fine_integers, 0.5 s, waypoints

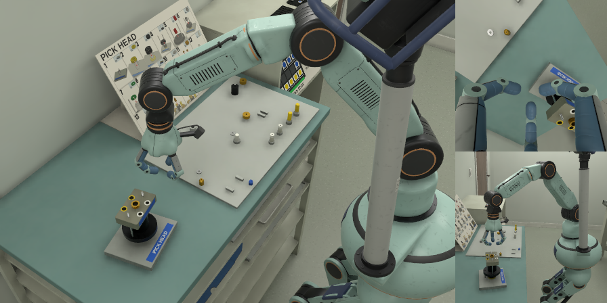R 399 387 145, -1 1 -100, -43 90 2, 31, tips 0 -26 133, 19 11 132, -20 11 132. Base. Camera -285 889 1041, 49 -52 -70, -72 -69 1
39897,38690,14463,6876,-30629,-244,3137,0,-2621,13256,1931,1108,13236,-1970,1104,13247,0,0,0

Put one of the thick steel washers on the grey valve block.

42424,27766,9263,7457,-30497,-4,1682,0,-1872,12995,1106,600,12830,-1144,698,12821,-10,45,0
